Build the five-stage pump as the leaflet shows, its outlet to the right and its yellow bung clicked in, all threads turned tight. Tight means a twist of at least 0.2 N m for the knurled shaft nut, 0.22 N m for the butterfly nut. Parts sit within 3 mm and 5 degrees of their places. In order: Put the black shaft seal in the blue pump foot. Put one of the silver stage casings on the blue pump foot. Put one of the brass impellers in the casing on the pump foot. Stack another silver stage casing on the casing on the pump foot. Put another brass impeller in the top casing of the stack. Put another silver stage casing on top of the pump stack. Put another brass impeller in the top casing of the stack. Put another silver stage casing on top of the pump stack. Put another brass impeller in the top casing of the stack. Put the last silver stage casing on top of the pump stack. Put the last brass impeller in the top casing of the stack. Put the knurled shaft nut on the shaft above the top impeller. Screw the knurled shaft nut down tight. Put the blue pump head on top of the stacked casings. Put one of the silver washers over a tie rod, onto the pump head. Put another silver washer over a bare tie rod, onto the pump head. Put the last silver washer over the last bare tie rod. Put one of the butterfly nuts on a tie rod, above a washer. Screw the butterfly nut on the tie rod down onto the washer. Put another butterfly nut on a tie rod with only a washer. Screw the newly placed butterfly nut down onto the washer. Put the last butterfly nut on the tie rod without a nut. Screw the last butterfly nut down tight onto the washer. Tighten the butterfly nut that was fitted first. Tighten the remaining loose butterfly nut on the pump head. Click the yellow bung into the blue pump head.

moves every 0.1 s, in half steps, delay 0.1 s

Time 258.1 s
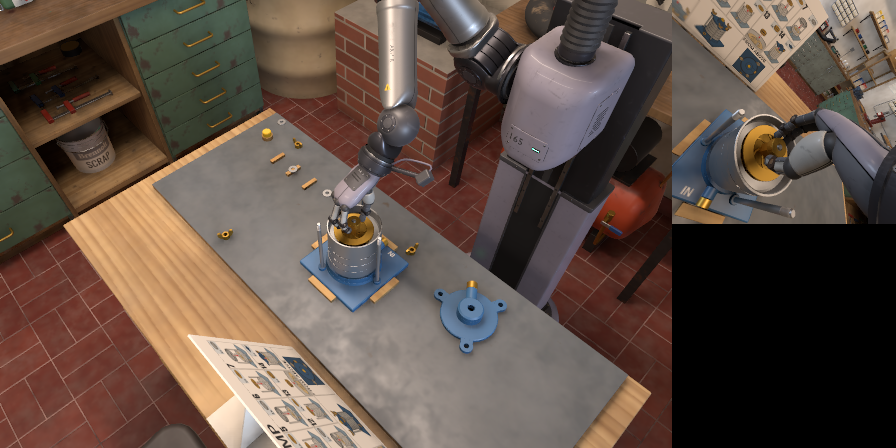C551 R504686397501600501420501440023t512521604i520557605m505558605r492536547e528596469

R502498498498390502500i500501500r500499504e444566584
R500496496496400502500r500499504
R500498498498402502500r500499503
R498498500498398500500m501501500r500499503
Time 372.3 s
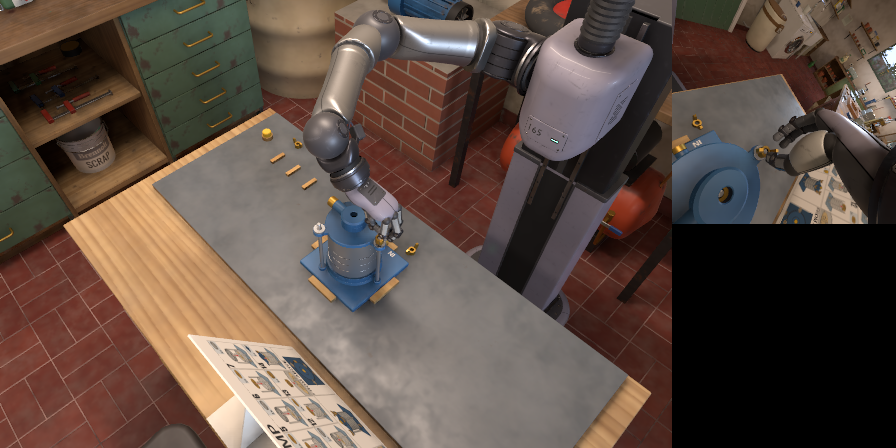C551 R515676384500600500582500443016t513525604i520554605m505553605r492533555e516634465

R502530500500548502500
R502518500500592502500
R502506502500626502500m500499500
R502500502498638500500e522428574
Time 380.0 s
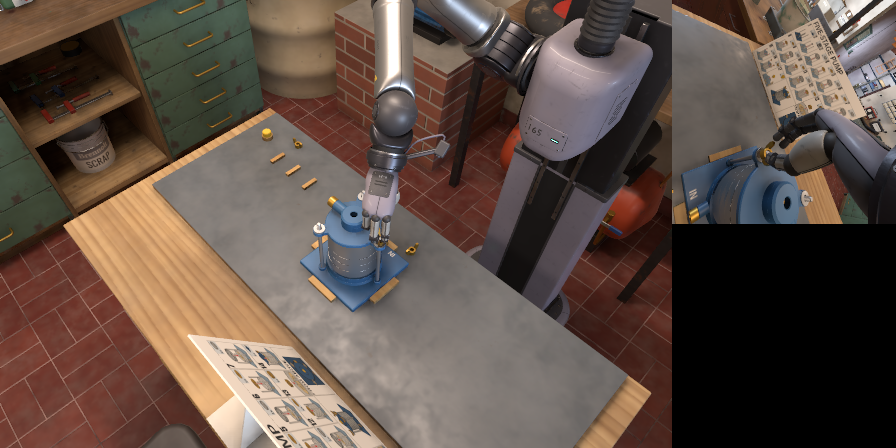C551 R516676384499600502479502402016t513525605i520554605m505553605r492533555e526610477

R498498502498356498500
R500498500498350498500
R504498500496362496500
R506498498496404496500
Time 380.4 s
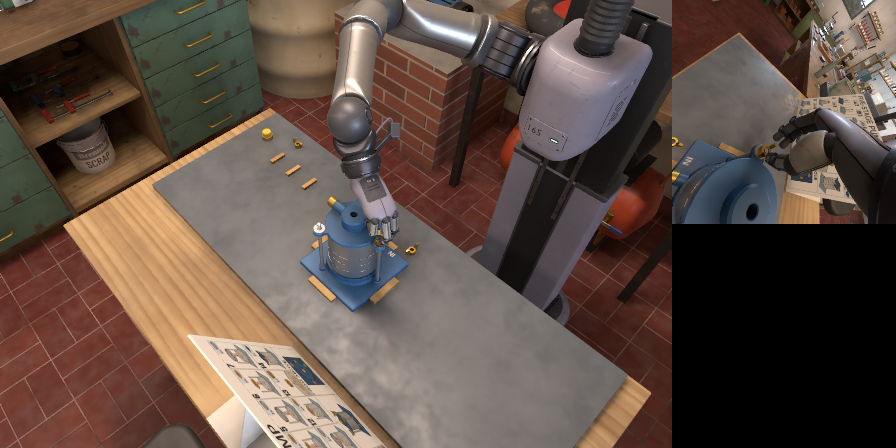C551 R514676384499600502551503414016t513525605i520554605m505553605r492533555e517628474

hold
hold
hold
hold
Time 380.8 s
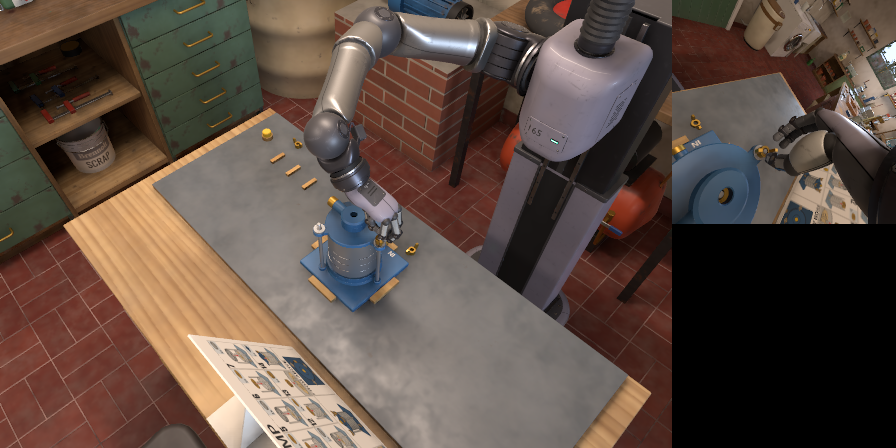C551 R515676384500600500581500442016t513525605i520554605m505553605r492533555e517632465

hold
R502516500e496512502
R502530500500508500500e494516510
R502530502502546502500e492504540
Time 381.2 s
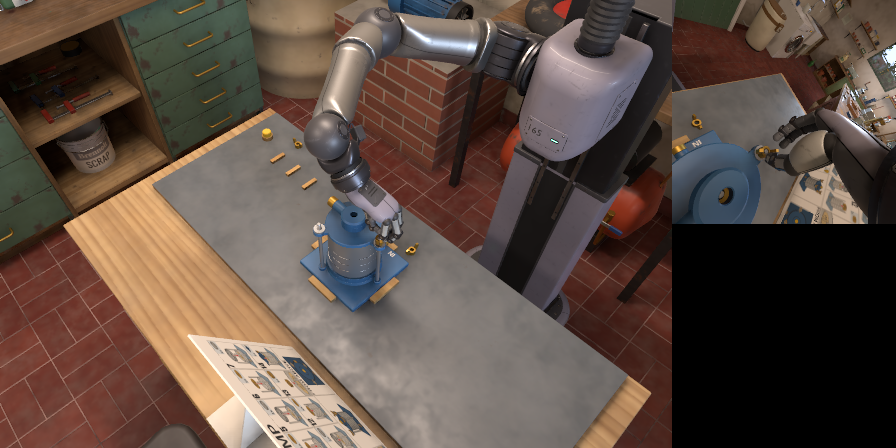C551 R515677384500600500581500442016t513525605i520554605m505553605r492533555e516632465

R502518500502590502500
R500508500500624502500
R502500500498638502500m501499500
R504498500496638500500m501498500
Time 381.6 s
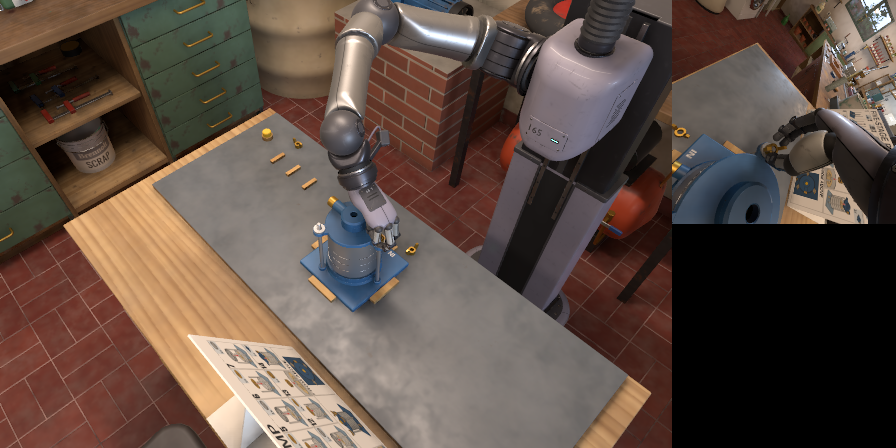C551 R515681384499600503539503408017t513525605i520554605m505555606r492533555e517627476

R504498500496632500500m500498499
R504498500496626500500m500497499
R502496502496622500500t500501500m499497499
R500496502498624502500
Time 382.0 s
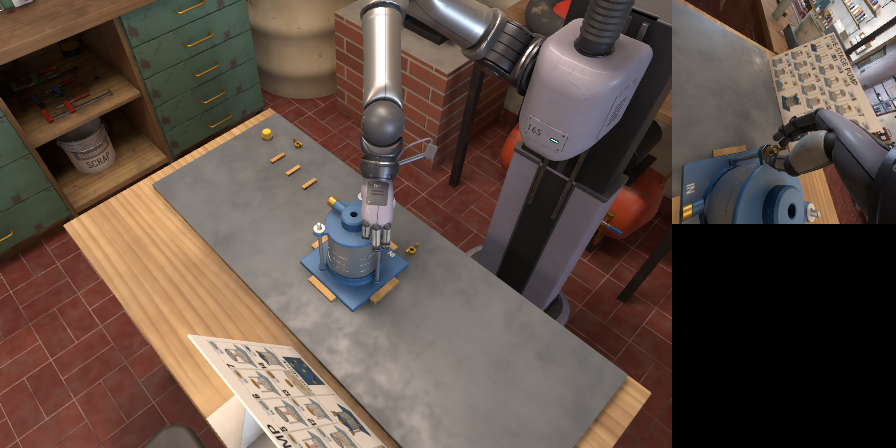C551 R515681384500600502478502402018t512524605i520554605m506555605r492533555e525612476

R500494504498632502500m499497499e678390373
R498494502498642504500t502501500
R496494502498650504500t502501500e640474376
R496494502498654506500
